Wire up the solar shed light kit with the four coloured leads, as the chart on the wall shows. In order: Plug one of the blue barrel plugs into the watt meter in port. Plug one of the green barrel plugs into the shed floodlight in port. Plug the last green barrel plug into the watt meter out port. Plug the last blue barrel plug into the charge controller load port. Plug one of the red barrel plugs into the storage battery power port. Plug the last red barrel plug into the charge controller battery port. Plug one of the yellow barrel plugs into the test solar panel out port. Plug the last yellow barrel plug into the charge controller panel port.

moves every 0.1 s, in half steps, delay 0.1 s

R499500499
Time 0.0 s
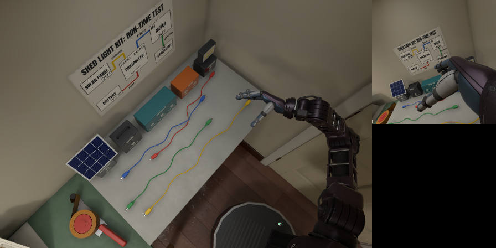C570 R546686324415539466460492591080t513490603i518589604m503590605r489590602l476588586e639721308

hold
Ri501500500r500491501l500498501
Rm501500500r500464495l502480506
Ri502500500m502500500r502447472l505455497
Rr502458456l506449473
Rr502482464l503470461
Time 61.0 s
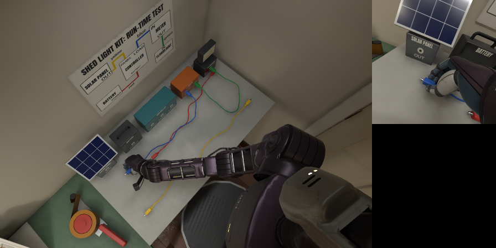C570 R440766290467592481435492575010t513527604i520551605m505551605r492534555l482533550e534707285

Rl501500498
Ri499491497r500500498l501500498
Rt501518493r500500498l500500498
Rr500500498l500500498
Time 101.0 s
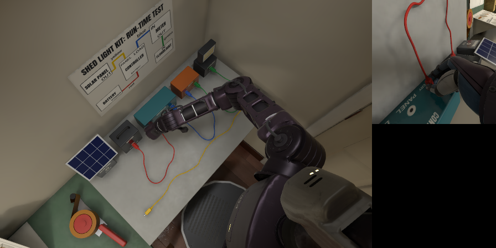C570 R465758334481577560437538432008t513528604i519549605m504549605r491536547l482535543e542682336

Rt501499500i500501500m499501500
Rt501497500i500504500m499503500
Rt501496500i500505500m500505500
Rt500495500i500507500m501507500r500500503l500500502
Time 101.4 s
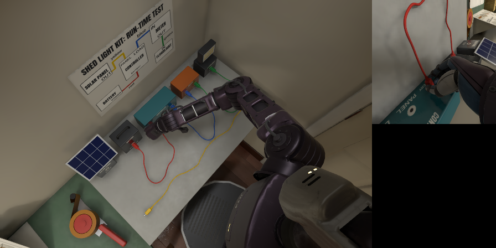C570 R465758334481577561437538432012t514525605i520551606m504551606r491536547l482535543e543682336

Rt499497500i500505500m501505500r500499503l500499503
Rt499499500i500502500m501502500r500498506l501498505
Rr500500504
Rr500500503l500500502
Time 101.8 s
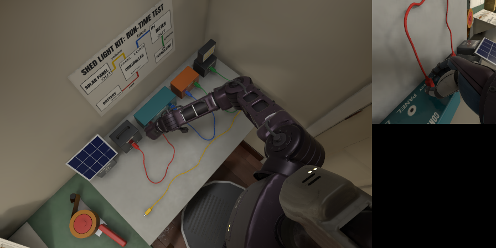C570 R465758334481577561437538432023t513521604i520557606m505557606r491534550l482533546e543682336

R499498497r500500502l500500501
Rr500499502l500500501
Rr500500502l500500501
Rr500500501l501500501
R502492494499502502500
R504476486496504502500
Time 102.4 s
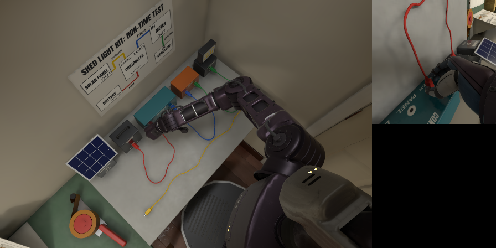C570 R465758334481577561437538432022t513522605i520557606m505557606r491534555l482533549e543682336

R509466475491510506500
R510462463487518508500
R507470457482524509500t500498500i500502500m500502500e521504502
R500478457477528509500
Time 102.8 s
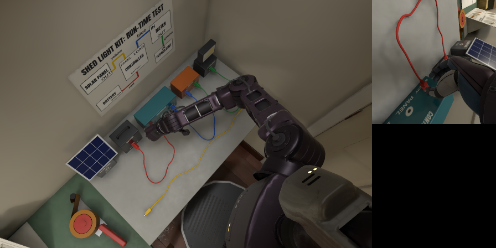C570 R466753329482580558431532434022t513522605i520557606m505557606r491534555l482533550e546681337

R496488459474528509500
R494492458476528511500
R497494457476528511500
R497494457474528509500
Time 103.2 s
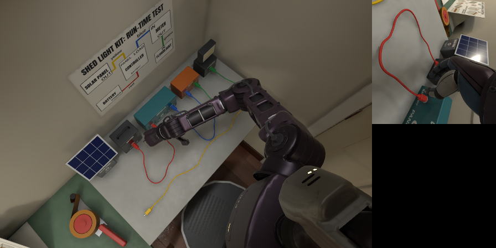C570 R466750321486587547418517445026t513520605i520558606m505559606r491534555l482533550e549684335

R496494459474528509500
R496496456474528509500
R497496457476528511500
R498496456476528511500
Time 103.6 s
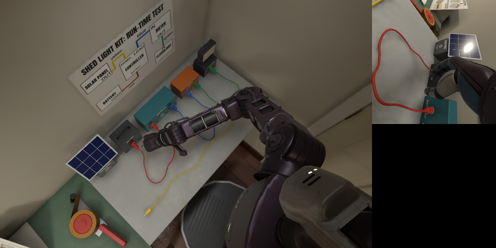C570 R466749312488594533408503461026t513520605i520558606m505559606r491534555l482533550e552689331

R499498454476528511500
R499500451474528509500
R500500450474528509500
R502500451474528509500
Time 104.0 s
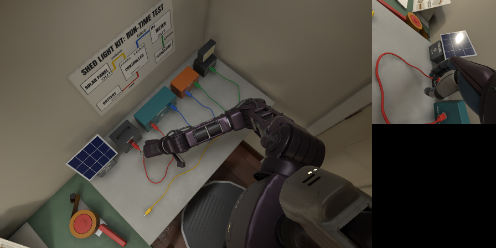C570 R465748303487597519402491480026t513520605i520558606m505559606r491534555l482533550e555696323

R503500449476528508500
R504502447476528508500
R503504445474528507500
R505506446473528508500
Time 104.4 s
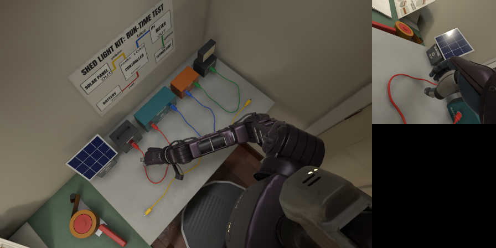C570 R466749293484599504401484501026t513520605i520558606m505559606r491534555l482533550e559702312

R505504446474528509500
R506506444476528508500
R505506441474528507500
R507508440474528507500e520512422
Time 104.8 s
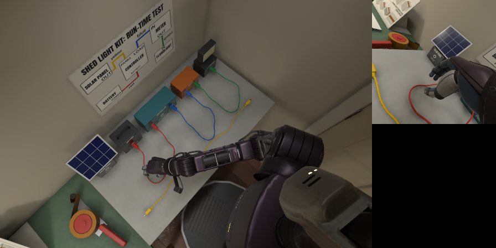C570 R467749282478597490405480524026t513520605i520558606m505559606r491534555l482533550e564707298

R508508441474530507500e519506431
R508508441474528507500e518504437
R507508442476528508500e514502442
R506508444476526508500e513500444
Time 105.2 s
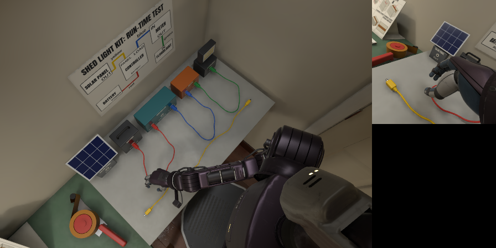C570 R468751270470593477413483546026t513520605i520558606m505559606r491534555l482533550e568709284

R505508448478524507500e510498452
R504506457482520505500e508498462
R503506466485516504500e505498474
R501504474488512504500e503498481
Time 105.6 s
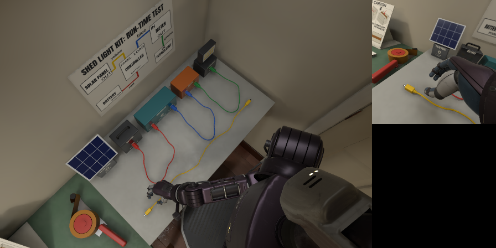C570 R469752259461587469422487562026t513520605i520558606m505559606r491534555l482533550e570709274

R501502484e501498488
R501500491497504501500e502500494
Re501500498
hold
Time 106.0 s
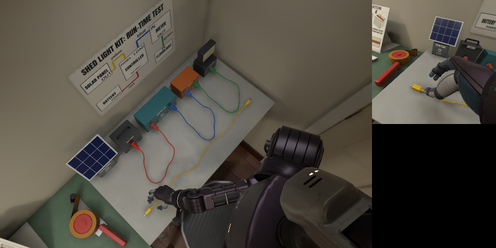C570 R470752256458584467426489567026t513520605i520558606m505559606r491534555l482533550e570709271

hold
R490510493503500495500
R482518488507500490500
R472528481510502485500
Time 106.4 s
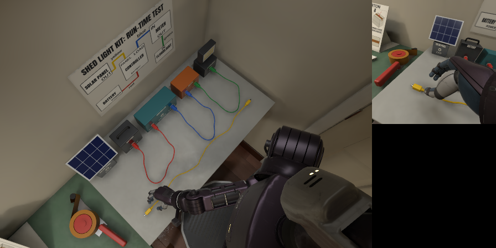C570 R469753255459585468427490567026t513520605i520558606m505559606r491534555l482533550e570709271

R469534477511502483500e445504478
R472540477511502483500e443504491
R478540483511502488500e449504505
R485536490e461502508
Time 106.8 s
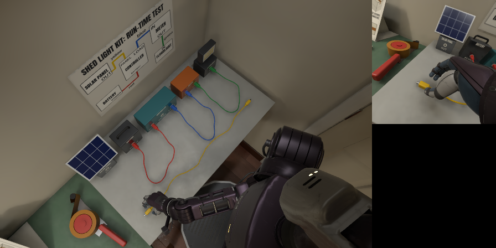C570 R464761251468591475427493568026t513520605i520558606m505559606r491534555l482533550e560709267

R492530494502500497500e473500511
R496520495e483500511
R497512498e488502511
Re494502508
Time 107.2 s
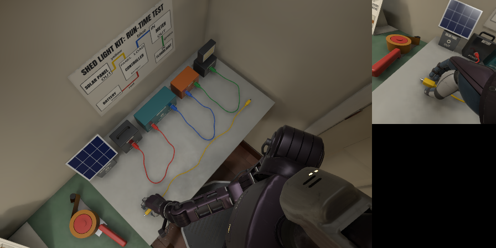C570 R462766250470592477427493568026t513520605i520558606m505559606r491534555l482533550e554710269

hold
hold
Rt500506500i500494500m500495500
hold
Ri500494500m500495500
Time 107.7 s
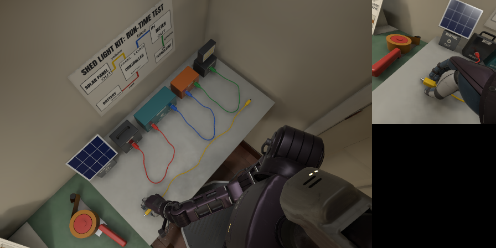C570 R462766250470592477427493568024t513521605i520557606m505558605r491534555l482533550e553710270

Rt499505500i500494500m500495500
Ri500494500m500495500
Rt500505500i500493500m500494500
Rt500499500i500499499m500494500
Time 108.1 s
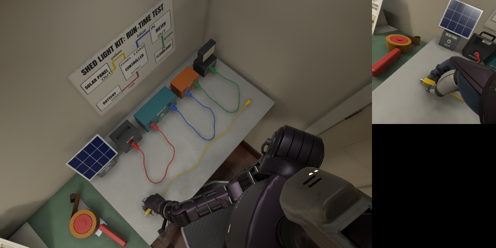C570 R462766250470592477427493568012t512526605i520550606m505553606r491534555l482533550e553710270

Rt500502499i499498498m500498499
Rt501511497i498492498m499496498
Rt502520493i498489497m499494496r500500497l500500498
Rt503524491i497486496m499491496
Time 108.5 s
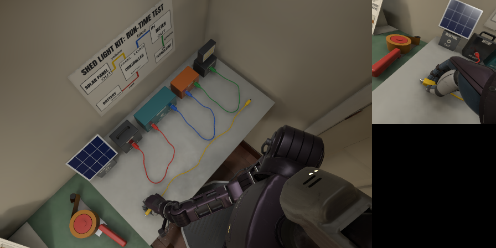C570 R462766250470592477427493568010t512526605i520549606m506550605r491534555l482533550e553710270

Ri497486494
Rr500500498l501500498
Rr500500498
Ri497487495m500491496r500500498l501500498
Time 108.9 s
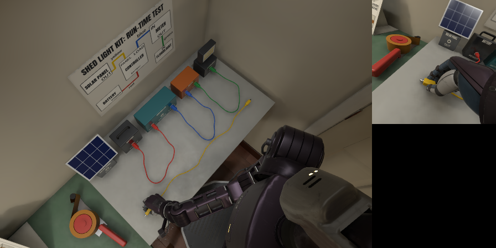C570 R462766250470592477427493568008t512528605i521548606m505550605r492534552l482533547e553710270

hold
R501500498498502499500r500500498l500500498
R501496498497504498500e497500508
R498488499493506496500t502519493i497488495m499492496r500501498e494502516
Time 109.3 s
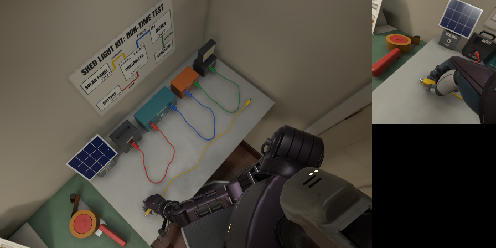C570 R462766250470592476427494568008t512528605i521548606m506550605r492534550l482533545e553710270

R496478502489510495500t502516494i497490496m499493497l500501499e493502514
R495472504483516493500e495500504
R493468507478524490500t503517494r500501499e493498500
R488470511475528491500m499494497l500501499e485500504
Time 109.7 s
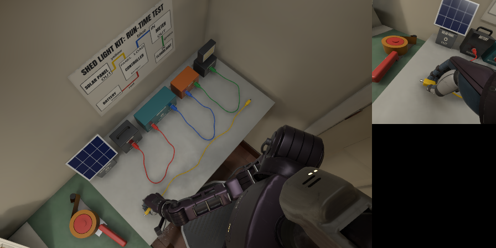C570 R462762251471591470433503574009t511527605i520548606m506550605r492535548l482534544e552710272

R484474516476530493500e481500514
R481480518476530496500e478500519
R480486520476530496500e478498512
R477490523478532497500e478498507
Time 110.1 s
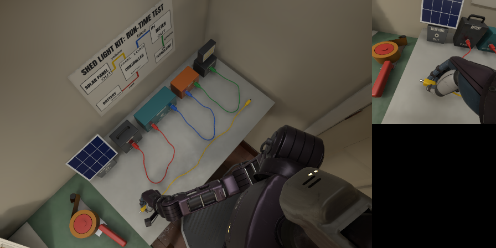C570 R459757254468586461450519585009t511527605i520548606m505550605r492535547l482535543e549710274

R477494523477532499500e477496509
R475496524478532500500e476496515
R475498524478532500500e473496518
R475498527478534500500e475496512
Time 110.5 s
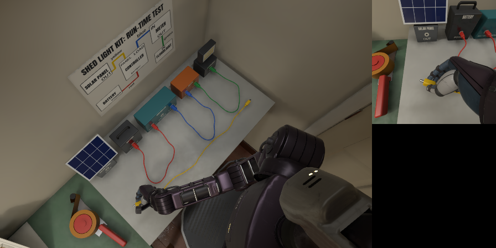C570 R454755258459580456470533589009t511527605i520548606m505550605r492535547l482535543e545709276

R476498525478534500500e478496507
R475498524480532501500e477496509
R475500524480532501500e477496509
R475500527480532501500e477494509
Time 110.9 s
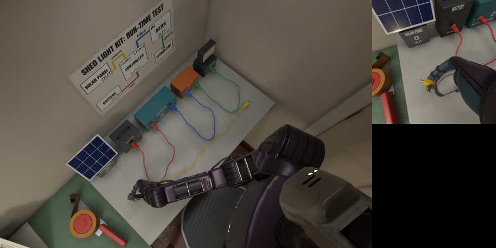C570 R448755263449573455490547588009t511527605i520548606m505550605r492535547l482535543e540709278

R475500524478534500500e476494511
R475500524478532500500e473492516
R475502524479532503500e473492518
R472504527479532503500e476490515
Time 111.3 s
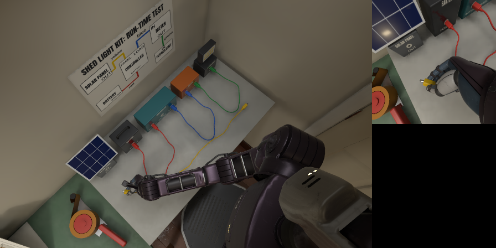C570 R443755269439566457509559580009t511527605i520548606m505550605r492535547l482535543e535707280

R472504527479532503500e474492509
R471504526477532502500e473490511
R471504526477532502500e470488516
R471506526480530501500e468486519
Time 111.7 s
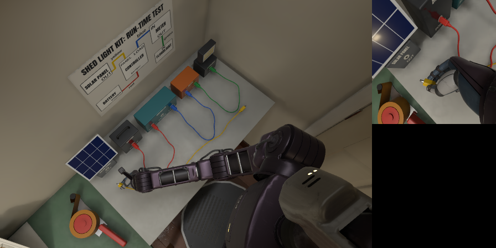C570 R437755274428559463524571566009t511527605i520548606m505550605r492535547l482535543e530706283

R472508527481528499500e467484517
R475508524482524498500t504517495r499501499e468484512
R478506519483518496500e471484512
R483506515488512497500e474488509
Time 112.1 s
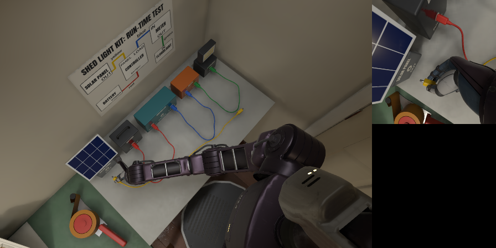C570 R431757280422555469536579550009t512527605i520548606m505550605r491536547l482535543e523702286

R488504511491508496500
R494502506
R497500501498502499500
hold
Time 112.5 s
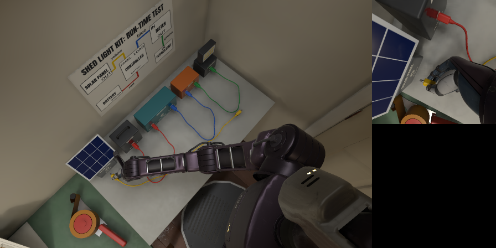C570 R429758282422555470540581544009t512527605i520548606m505550605r491536547l482535543e519700288

hold
hold
R498500499498502499500
R496502502497506498500e488492507
R494504506496510495500e482488509
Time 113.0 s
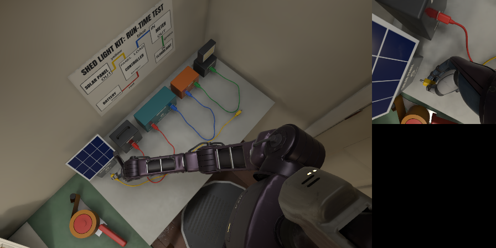C570 R429758282422555470540581543009t512527605i520548606m505550605r491536547l482535543e519700287

R493504507494510494500e480486508
R491502506496510495500e479488506
R491502506496508495500e481486507
R491502506e483488508
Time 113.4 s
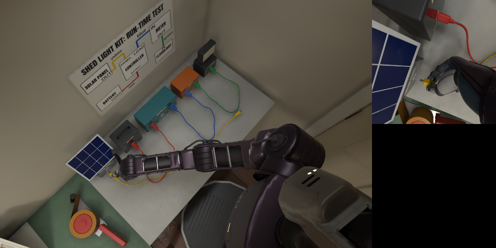C570 R427759284422556474545581538009t512527605i520548606m505550605r491536547l482535543e515698289

R493500507498502499500e484488509
R493500507e488490507
R493500507e489492505
R491500506e488492504
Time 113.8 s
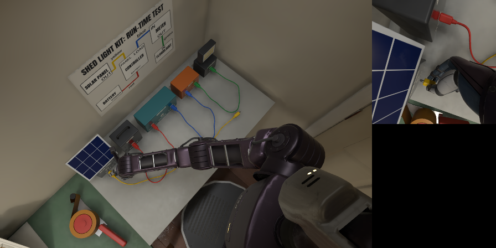C570 R425759286422557475547581536009t512527605i520548606m505550605r491536547l482535543e512695290

R491498506e488492507
hold
Rt505519493i499489496m499493498
Rt505521492i498488496m499492497
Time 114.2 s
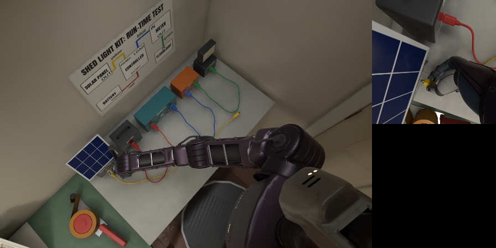C570 R424759287422557475547581536009t511528605i520548606m505550605r491536547l482535543e510694291

Rt505523490i498488495m500491496
hold
R496498502t506527487i496485493m500488494
R493496503t506528487i496484494m499487494
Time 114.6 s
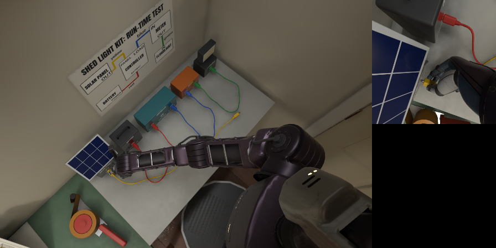C570 R424759287422557475547581536008t511528604i521548606m506551605r491536547l482535543e510694291

R489496505i496484493
R488496507i496483493m498486494
R487496506e484486506
R487496506e484484509
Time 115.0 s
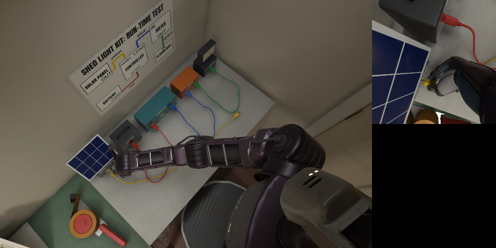C570 R424759287422557474547580536008t510529604i519549606m505551605r491536547l482535543e509693291

R484496509e484486506
R483496511
R484498506
hold
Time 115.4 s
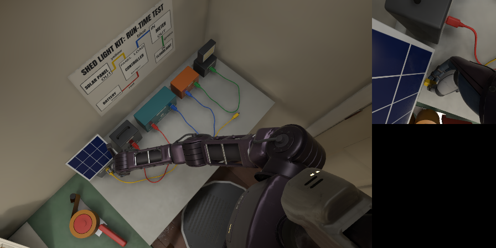C570 R422759288422557474548580536008t510529604i518549606m504550605r491536547l482535543e507691292

R488498504
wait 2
Rt509528487i498482492m500487494
hold
R492498502
R498500499
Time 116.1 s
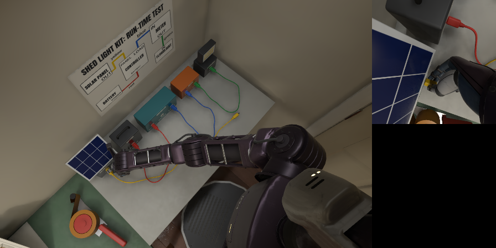C570 R422759288422557474548580536008t510529604i518549606m504550605r491536547l482535543e507691292

R499500497
R501500496t506522492i499486495m501490496
R501500496t502508498i500495499m500497499
Rt499499500i499501500m499501500
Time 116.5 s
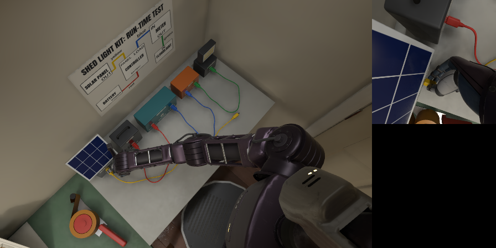C570 R423759288422557474547581536008t511528604i520549606m504550605r491536547l482535543e508692293

R499500497t499497500i499503500m499503500
Rt499496499i499505499m499505499
Rt501494500i500509499m500508500r500499504l500500502
Rt501496500i500506499m501504500r500499503l500499503
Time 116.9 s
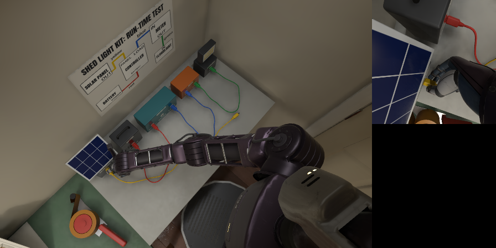C570 R423759288422557475547581536015t511525604i519552606m504553605r491536547l482535543e508692293

Rm502501500r500498506l501498505
Rt501500500i501500500r500500503l500499503
Ri501499500r500500503l500500503
Rm500499500
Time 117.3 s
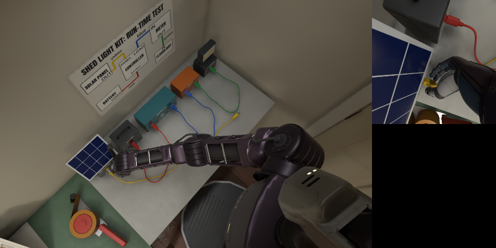C570 R423759288422557475547581536023t512521604i519558605m505557605r491534552l482533547e508692293

Rr500500502l501499502
Rl501500501
Rl501500501
R503496499503500502500r500499501
R506492502508498506500
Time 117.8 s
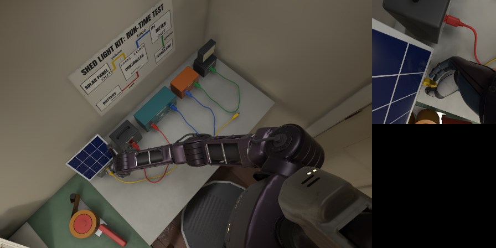C570 R423759288422557475547581536022t512522604i520557605m505557605r491535555l482533550e509692293

R512486501516496508500
R520478499523494513500
R533476501529490514500t500498500i500502500m500502500
R543474507533486512500e562532515
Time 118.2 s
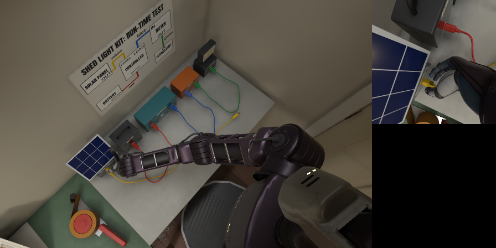C570 R425755288419554479540579547022t512522604i520557605m505557605r491534556l482533550e514696295

R551478517536484504500m500502500e558526517
R557484526535484494500e550518526
R560490533537484488500
R562494534536484486500e546510525
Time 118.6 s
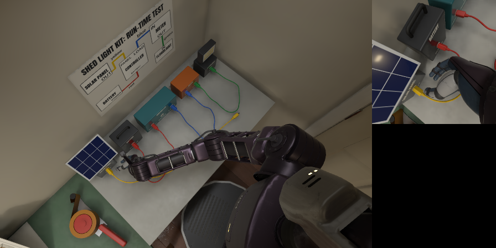C570 R436752293421558483534565568026t512520604i520559605m505559605r491534556l482533550e525701299

R562492534534482484500e552514513
R563492532534482484500e557518502
R562492534533484486500e558518495
R562494534535484487500e559516494
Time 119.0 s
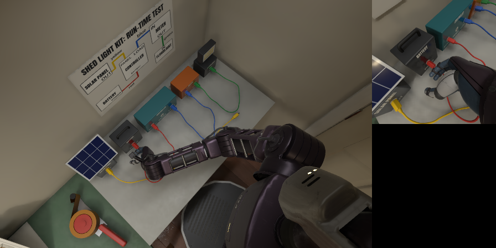C570 R449750300429570489530543585026t512520604i520559605m505559605r491534556l482533550e535703302

R562494534536484486500e560514492
R563494532536484486500e562512490
R563494532534484484500e564510490
R564494533534482484500e566506491
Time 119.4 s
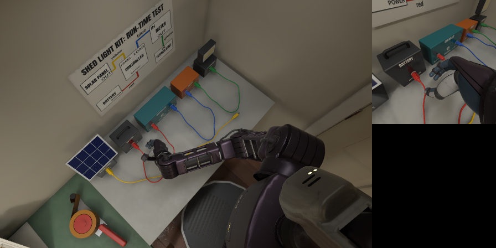C570 R462749307437578499522519596026t512520604i520559605m505559605r491534556l482533550e548706301

R568496535534482482500e570502492
R570496535530480479500e572498493
R572498536527480477500e573496495
R572498536525480476500e573492495
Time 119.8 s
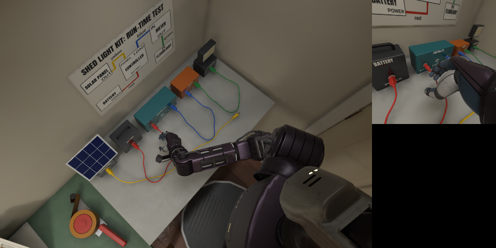C570 R476749315447584509510496599026t512520604i520559605m505559605r491534556l482533550e561707300

R575500535522480474500e572488497
R575500535519480472500e570484496
R573502534515480469500e565482495
R574502533514480468500e561482495
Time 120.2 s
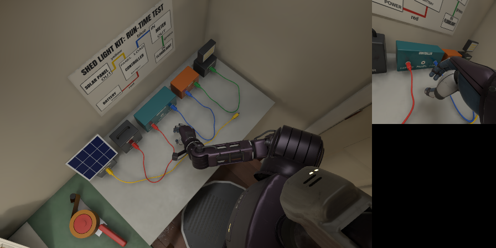C570 R491749323461591515493481598026t512520604i520559605m505559605r491534556l482533550e575705299

R573504532512480467500e559480494
R573504532509482468500e554478498
R573504532509482468500e549470516
R573504532510482466500
